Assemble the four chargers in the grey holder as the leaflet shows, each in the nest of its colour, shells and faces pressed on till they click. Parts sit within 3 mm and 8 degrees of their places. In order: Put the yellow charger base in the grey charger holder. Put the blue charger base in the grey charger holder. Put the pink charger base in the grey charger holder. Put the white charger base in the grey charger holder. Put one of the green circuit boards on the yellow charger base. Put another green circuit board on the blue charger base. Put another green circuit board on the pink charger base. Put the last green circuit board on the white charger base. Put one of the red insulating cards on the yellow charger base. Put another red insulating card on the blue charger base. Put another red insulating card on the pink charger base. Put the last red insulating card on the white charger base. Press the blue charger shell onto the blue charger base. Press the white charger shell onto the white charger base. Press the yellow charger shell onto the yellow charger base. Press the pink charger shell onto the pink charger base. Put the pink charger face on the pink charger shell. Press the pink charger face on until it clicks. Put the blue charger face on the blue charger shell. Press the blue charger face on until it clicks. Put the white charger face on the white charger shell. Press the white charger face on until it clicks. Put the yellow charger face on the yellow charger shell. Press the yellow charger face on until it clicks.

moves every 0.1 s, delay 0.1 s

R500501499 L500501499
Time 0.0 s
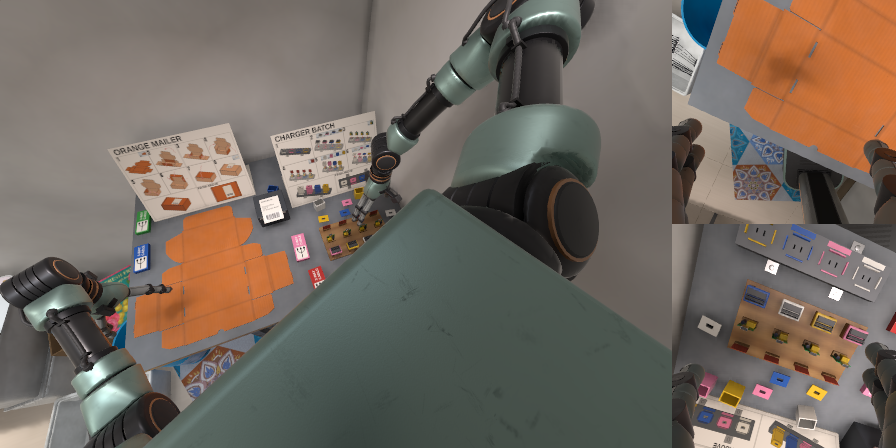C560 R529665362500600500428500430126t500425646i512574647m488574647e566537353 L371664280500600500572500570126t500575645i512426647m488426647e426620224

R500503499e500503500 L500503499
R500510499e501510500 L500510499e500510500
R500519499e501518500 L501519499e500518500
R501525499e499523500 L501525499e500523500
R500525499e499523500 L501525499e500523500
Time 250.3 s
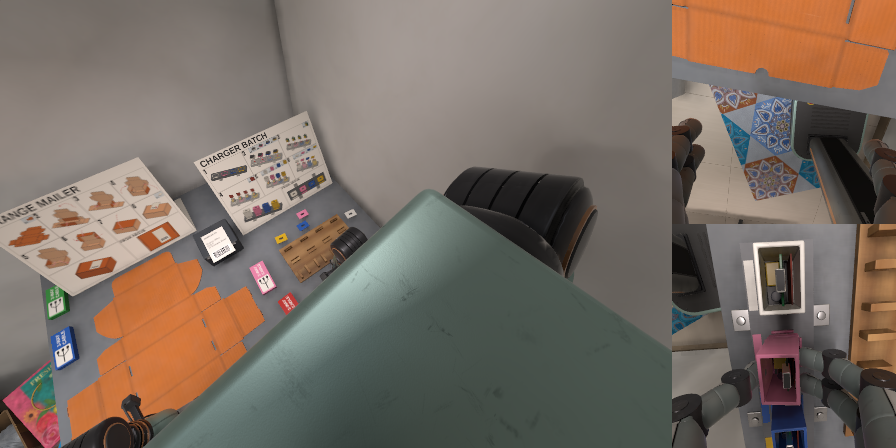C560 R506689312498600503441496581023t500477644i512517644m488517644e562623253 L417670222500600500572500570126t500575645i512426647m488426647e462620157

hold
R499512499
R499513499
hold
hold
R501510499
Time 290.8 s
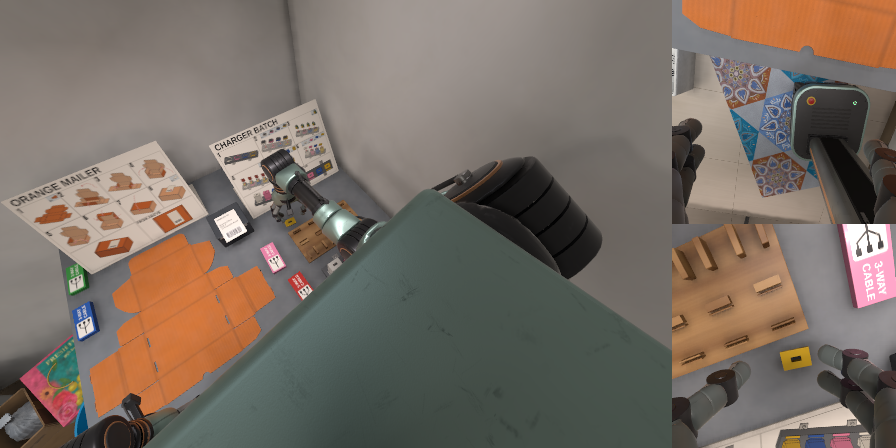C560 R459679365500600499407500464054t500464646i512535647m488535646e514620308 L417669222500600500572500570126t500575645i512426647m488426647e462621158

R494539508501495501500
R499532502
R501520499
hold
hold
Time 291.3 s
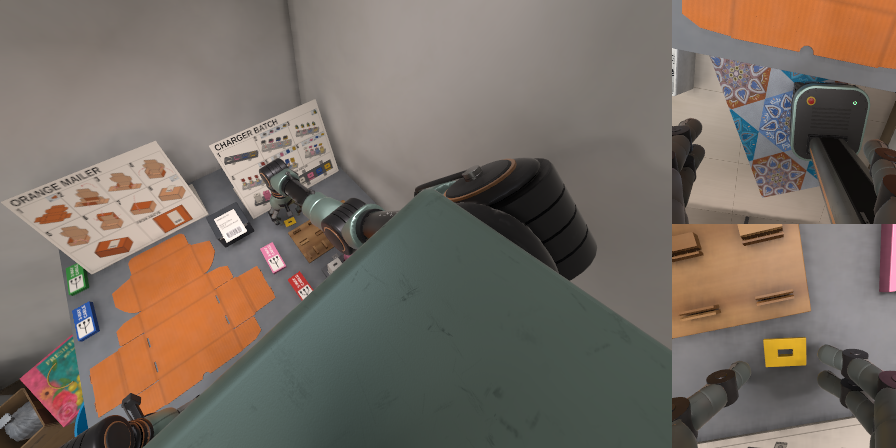C560 R455694370500600500412500453054t500464646i512535647m488535646e507614314 L417669222500600500572500570126t500575645i512426647m488426647e462621158

hold
hold
hold
R501508499
R500515498
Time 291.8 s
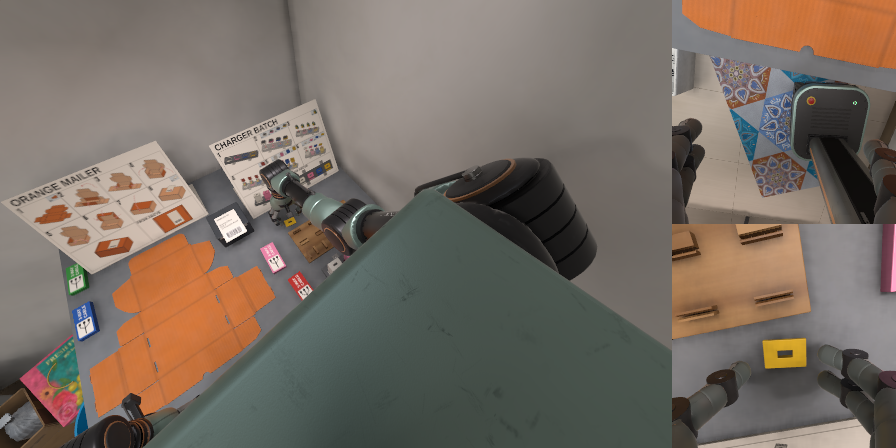C560 R455694370500600500412500453054t500464646i512535647m488535646e507614314 L417670222500600500572500570126t500575645i512426647m488426647e462621158

R500518498499500500500
R500514499
R501509499
hold
hold
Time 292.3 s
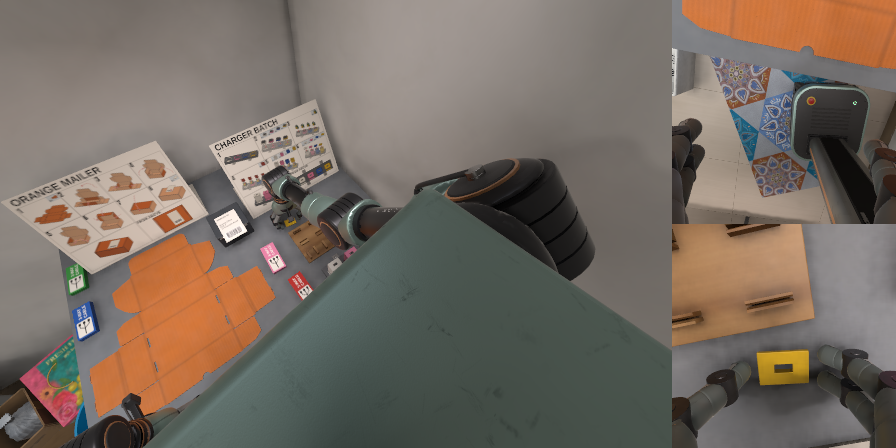C560 R454701369500600500412500453054t500464646i512535647m488535646e505612316 L417670222500600500572500570126t500575645i512426647m488426647e462621158

hold
Rt500505499i500495499m500496500
Rt500505500i500495500
Rt500505500i500495500m500495500
Rt500505500i500495500m500495500
Rt500501500i500499500m500499500
Rt500504499i500497499m500498499
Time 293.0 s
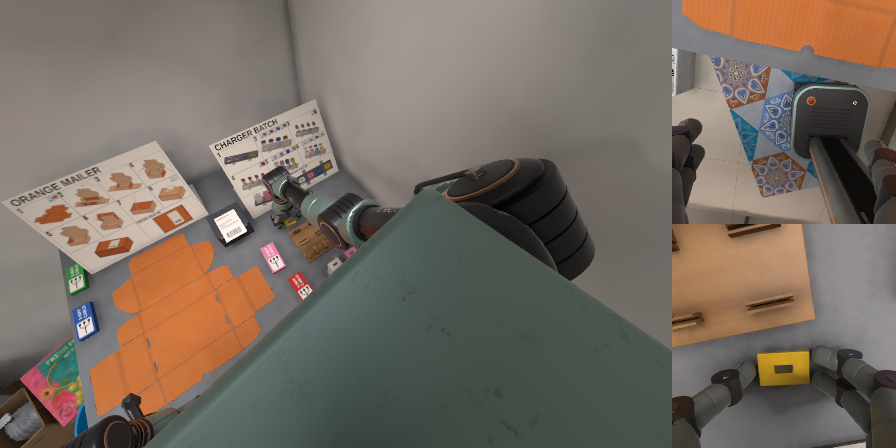C560 R455701369500600500412500453043t500469646i512530647m488530646e505612316 L417670222500600500572500570126t500575645i512426647m488426647e462621158

Rt500505499i500496499m500497499
Rm500497500
hold
Rt500504499m500498500
R500499500i500497500
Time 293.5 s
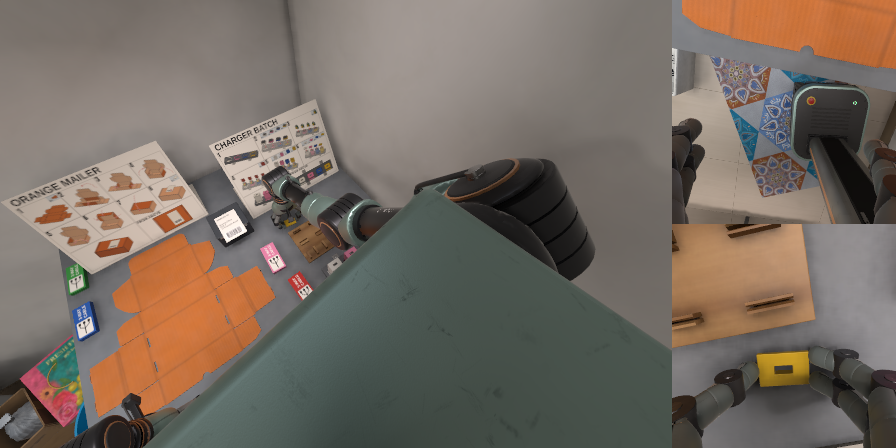C560 R455701369500600500412500453039t500471645i512528646m488528646e505612316 L417670222500600500572500570126t500575645i512426647m488426647e462621158

R500489500m500498500
R501475500
R502461500m500497500
R506454498500499500500
R518456495500496500500
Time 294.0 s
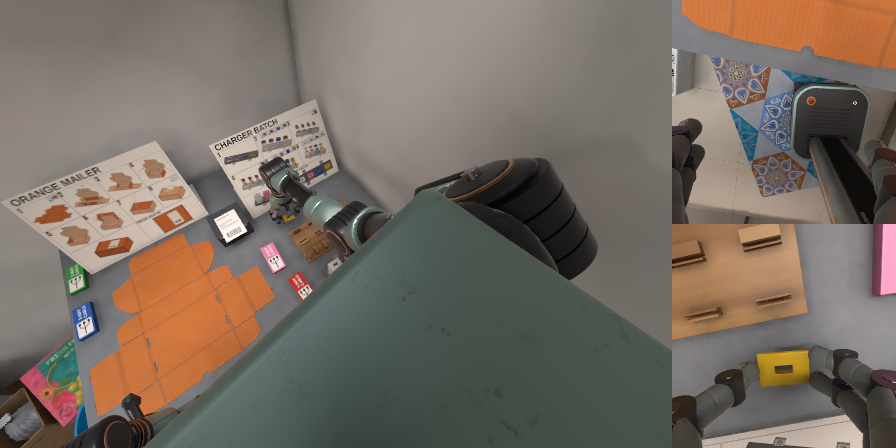C560 R455689369500600500412499453039t500472645i512527646m488528647e508615313 L417670222500600500572500570126t500575645i512426647m488426647e462621158

R533467491500492500500
R546482488500489500500
R552494486500486500500
R555500485499484499500
R554502486499484499500
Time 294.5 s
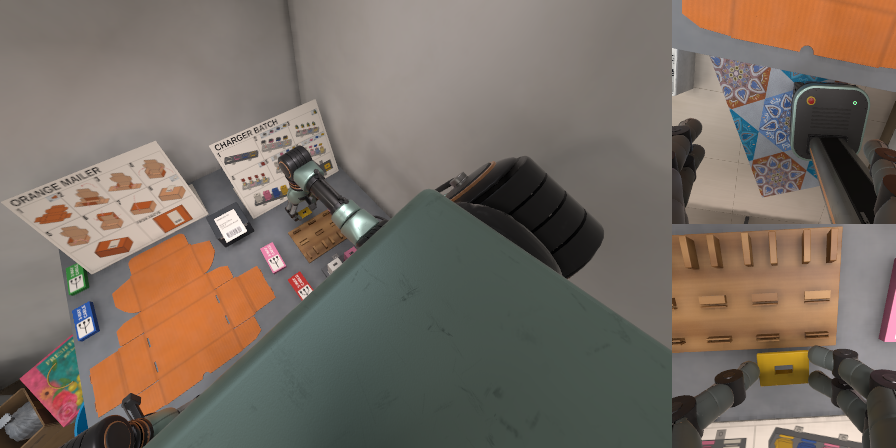C560 R474677364499600500421499438039t500472645i512527646m488528647e526624307 L417670222500600500572500570126t500575645i512426647m488426647e462621158

R554502486500485499500
R551502487500486500500
R542505489500489500500
R528509492500493500500
R513508496
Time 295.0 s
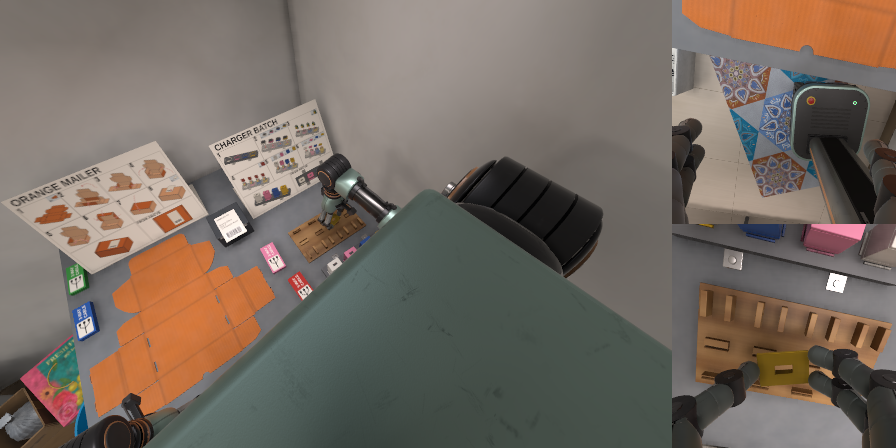C560 R498678358499600500438500421039t500472645i512527646m488528647e554625303 L417669222500600500572500570126t500575645i512426647m488426647e462621158

hold
R500501500
hold
hold
hold
B500500495
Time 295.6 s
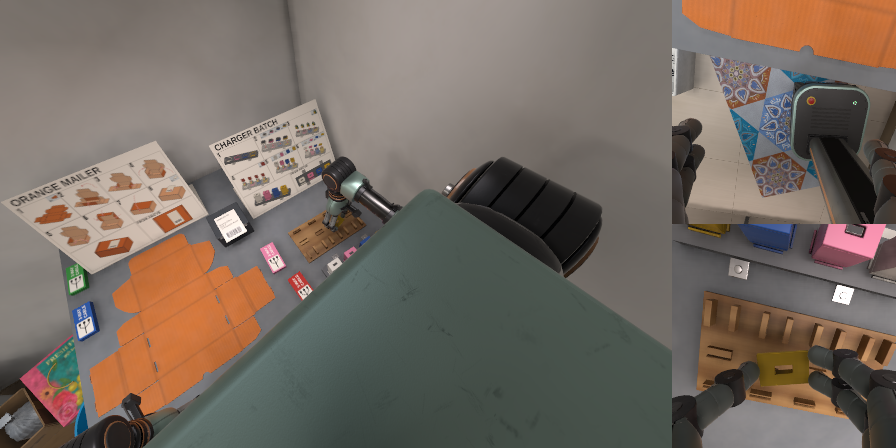C560 R501679357500600500439500421039t500472645i512527646m488528647e558624303 L417669222500600500572500570126t500575645i512426647m488426647e462621158

B498501482
B496502464
B495502448
B494502437
B494503435
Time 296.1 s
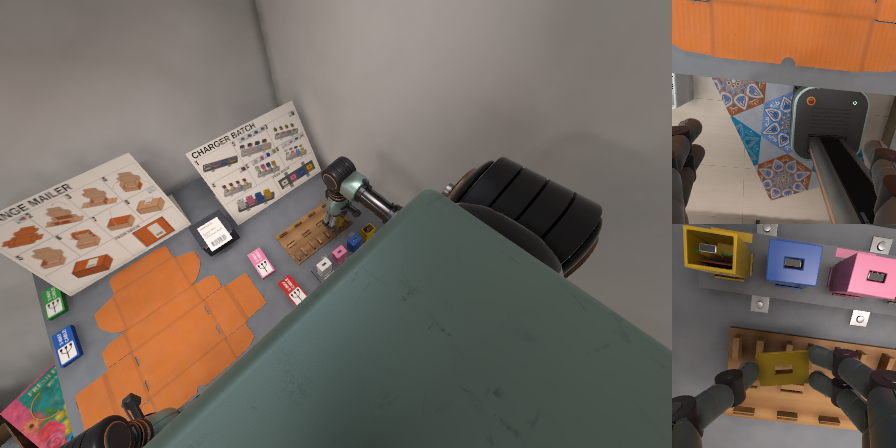C560 R501679358500600500439500421039t500472645i512527646m488528647e556624304 L417670222500600500572500570126t500575645i512426647m488426647e464621157

B494503439
B495502449
B497501467
B499501485
hold
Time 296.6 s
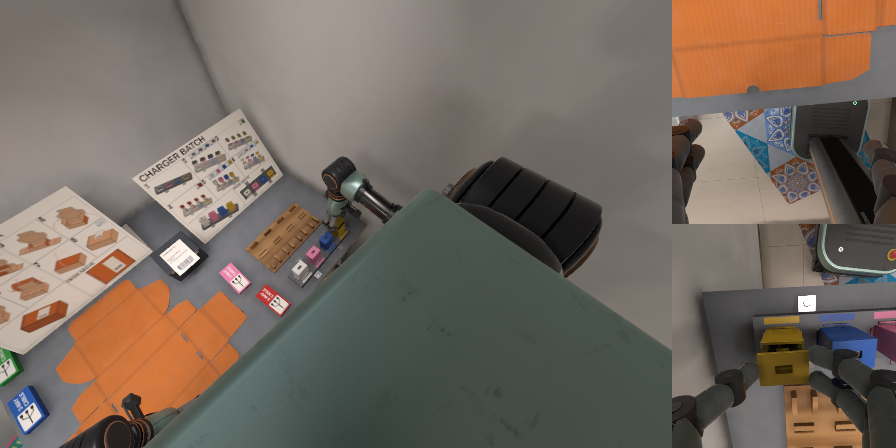C560 R501679358499600500439500421039t500472645i512527646m488528647e558624303 L417669222500600500572500570126t500575645i512426647m488426647e462621158

hold
hold
hold
hold
R500505499500501500500
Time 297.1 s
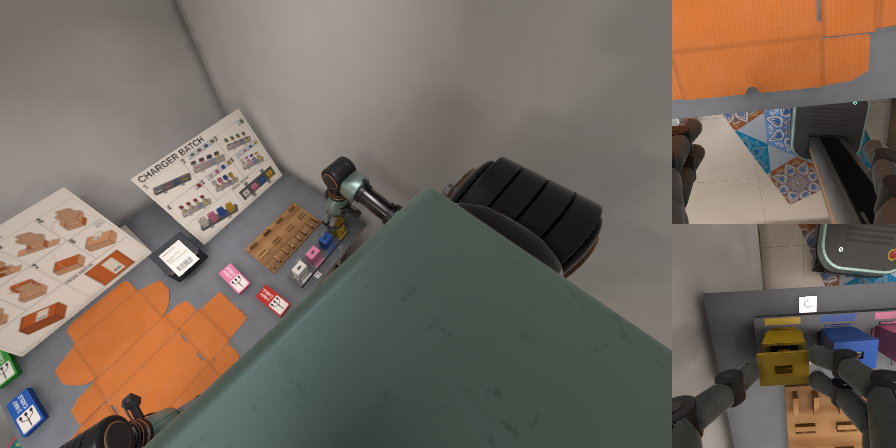C560 R501679358500600500439500421039t500472645i512527646m488528647e558624303 L417669222500600500572500570126t500575645i512426647m488426647e462621158

R500508499
R500507499500501501500
hold
hold
hold
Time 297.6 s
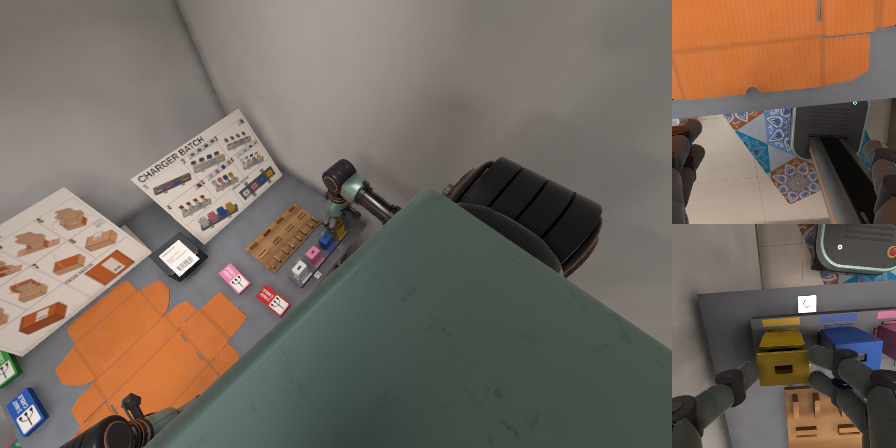C560 R501681357499600500438499421039t500472645i512527646m488528647e558624302 L417670222500600500572500570126t500575645i512426647m488426647e462621158

hold
R500501501493500498500
R500502502486499496500
R499504502487499497500
R499506501492500498500
R500504499496500499500
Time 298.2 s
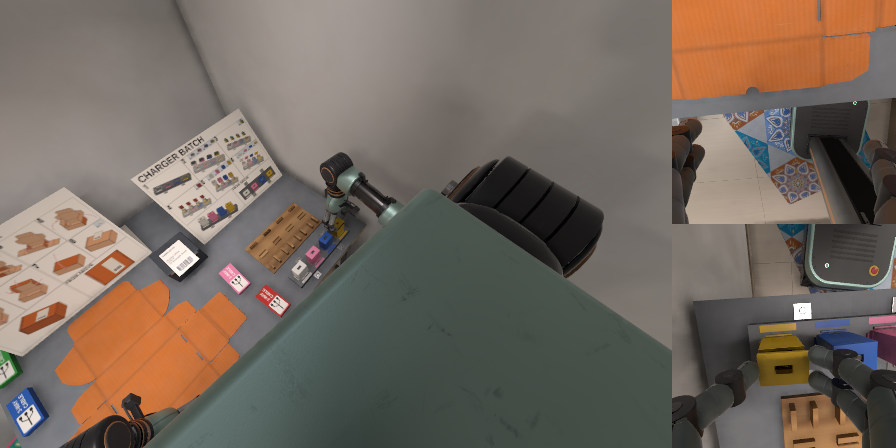C560 R501682358502599487439491422039t500472645i512527646m488528647e553624307 L417670222500600500572500570126t500575645i512426647m488426647e462621158

R501501500
R501501501
R500502502501500500500
R500502501504500501500
R500502499508500503500
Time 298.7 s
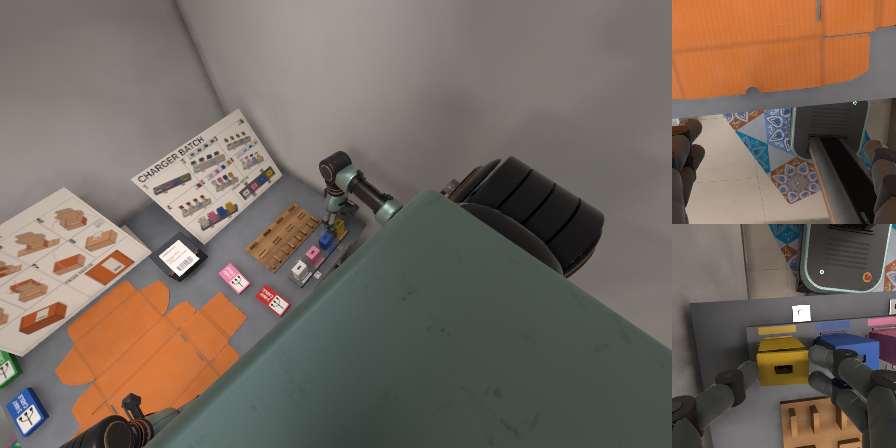C560 R501683358503599484439489422039t500472645i512527646m488528647e552623309 L417669222500600500572500570126t500575645i512426647m488426647e462621158

R501503497510500504500
R501503497510500504500
R501502499507500502500
R500501500
hold
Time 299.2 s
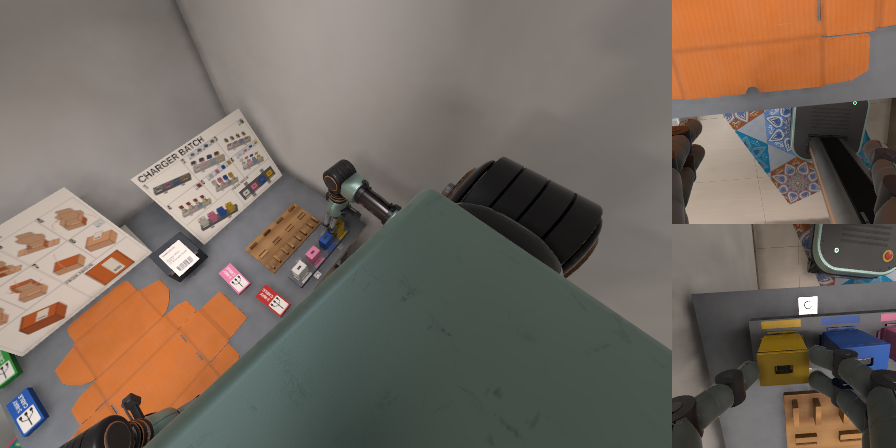C560 R501684358498600498439497421039t500472645i512527646m488528647e557624303 L417669222500600500572500570126t500575645i512426647m488426647e462621158

hold
hold
Rt500502500i500498500m500498499
Rt500501500i500499500m500499500
R500500500t500499500i500501500m500502500
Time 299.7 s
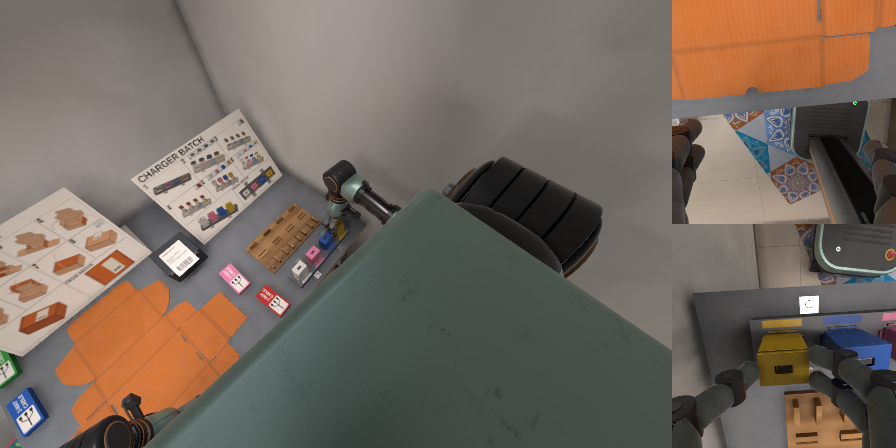C560 R501684358498600498439497421039t500471645i512527647m488528647e557624303 L417669222500600500572500570126t500575645i512426647m488426647e462621158

Rt500497500i500503500m500503500
Rt500496500i500504500m500504500
R501499499t500496500i500505500m500505500
R501495500502500499500t500497500
R503491502t500498500
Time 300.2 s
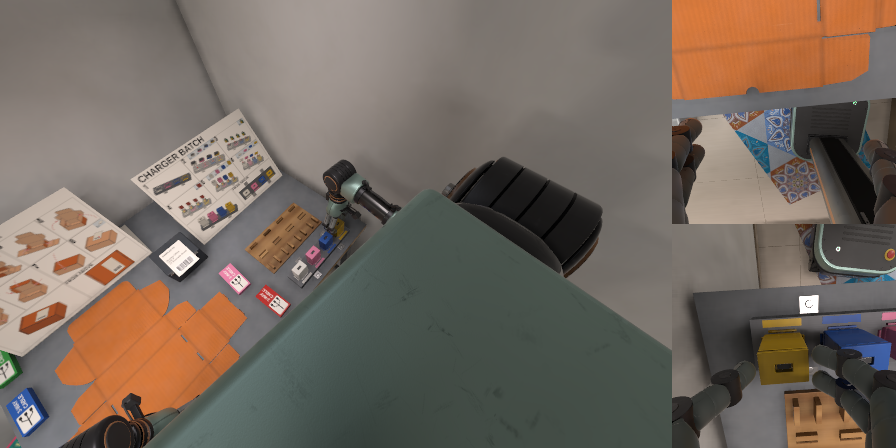C560 R501683358498600498439497421047t500468645i512531647m488531647e558624303 L417670222500600500572500570126t500575645i512426647m488426647e462621158

R506492507501499499500
R510496511t500499500i500501500
R511500514
R510504513
R507508508
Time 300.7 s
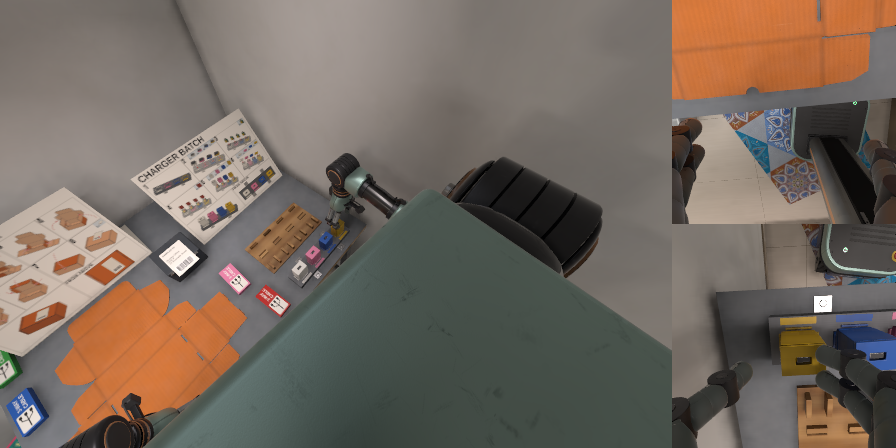C560 R504680362500600500440500420051t500466645i512534647m488534647e561622307 L417670222500600500572500570126t500575645i512426647m488426647e462621158

R503511502
R500512500
R501514499
R501514500501501499500
hold
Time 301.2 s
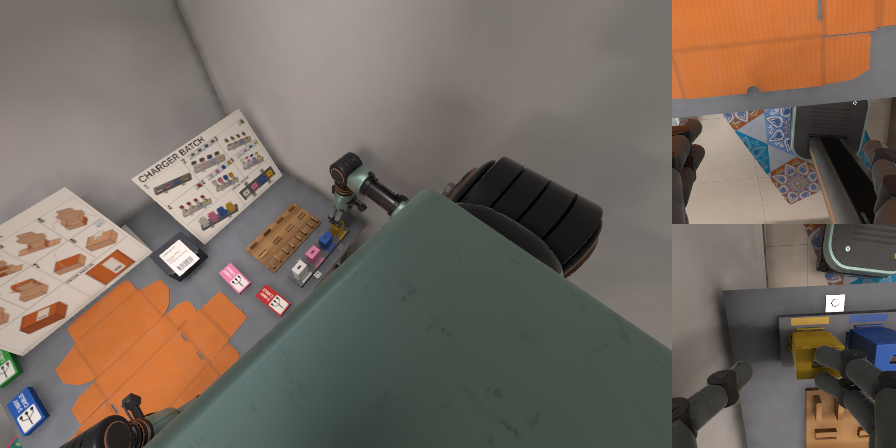C560 R505683365499600499440499420050t500465645i512532645m488532646e561622309 L417670223500600500572500570126t500575645i512426647m488426647e462621159

Ri500503502m500503502
hold
R502510501t500495500i500508502m500508502
R501501500t500487500i500519502m500519502
R499490499t500481500i500528501m500528500
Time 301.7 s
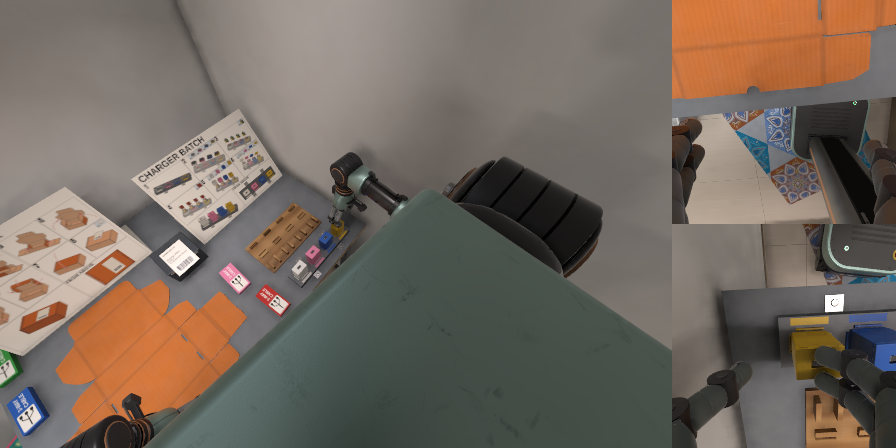C560 R505683365498600499440498420051t500465645i512533645m488533645e561621309 L417670223500600500572500570126t500575645i512426647m488426647e462621159

R492478493i500528499m500528499
R483468486t500492500i500509499m500510499
R474469478i500497500m500497500
R468475475i500493500m500493500
R466479474i500495500m500495500
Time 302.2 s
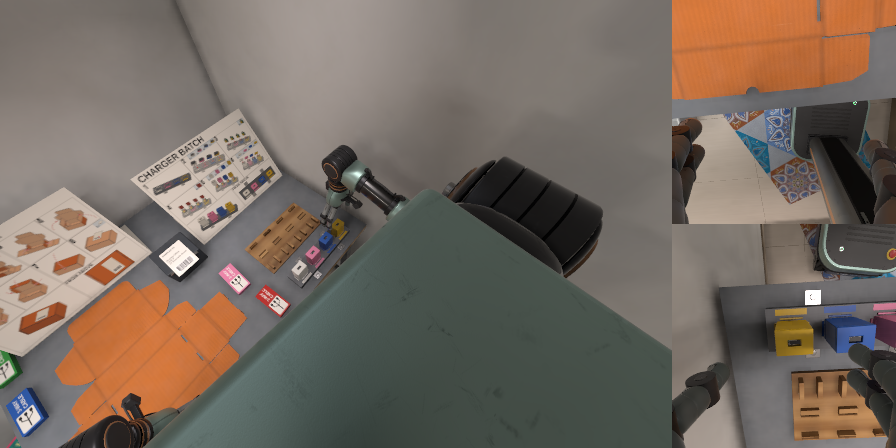C560 R500671360500600500439500421095t500446645i512558646m488559646e558623307 L417669222500600500572500570126t500575645i512426647m488426647e462621158

R468481476m500497500
R473485480
R480489485
R489494491
hold
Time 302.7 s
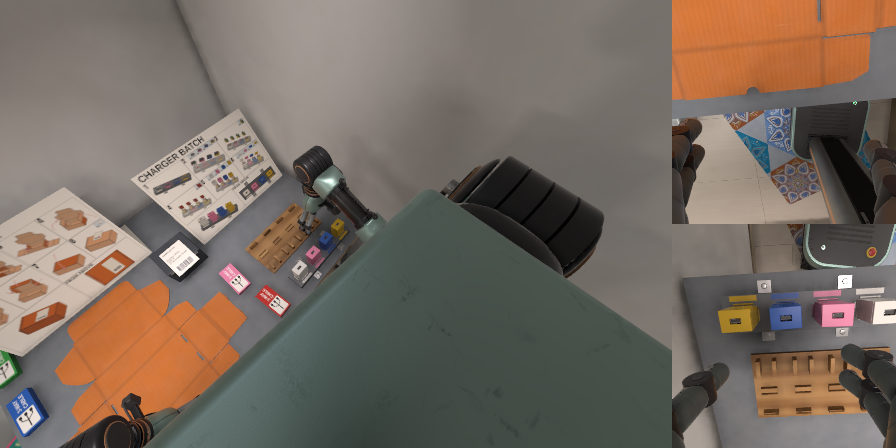C560 R485662349500600500439500421090t500446645i512554646m488553646e540628297 L417669222500600500572500570126t500575645i512426647m488426647e462621158

hold
hold
hold
hold
hold
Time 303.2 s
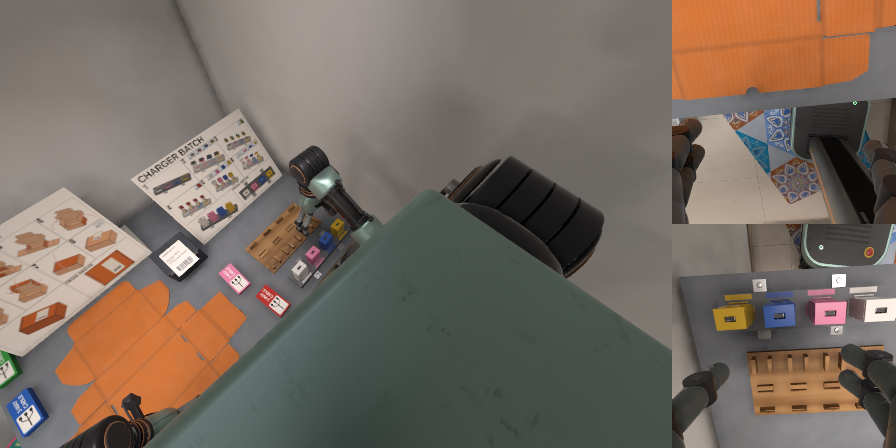C560 R484662348500600500439500421090t500446645i512554646m488553646e539628296 L417669222500600500572500570126t500575645i512426647m488426647e462621158

hold
hold
hold
hold
hold
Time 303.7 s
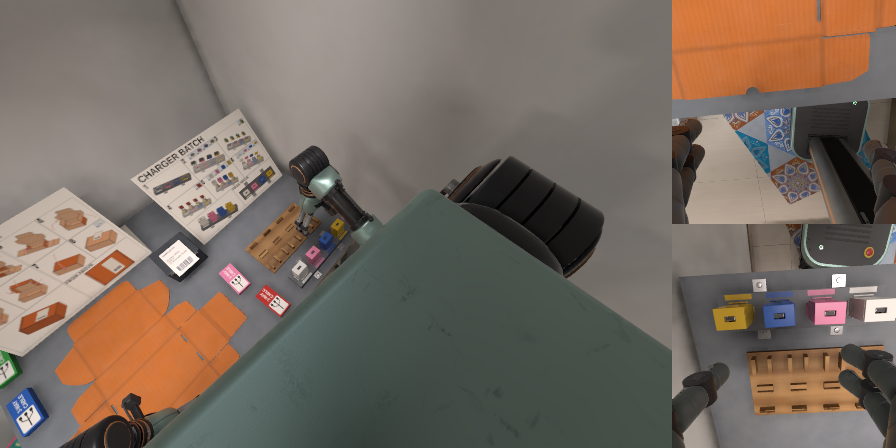C560 R484662348500600500439500421090t500446645i512554646m488553646e539628296 L417669222500600500572500570126t500575645i512426647m488426647e462621158

done
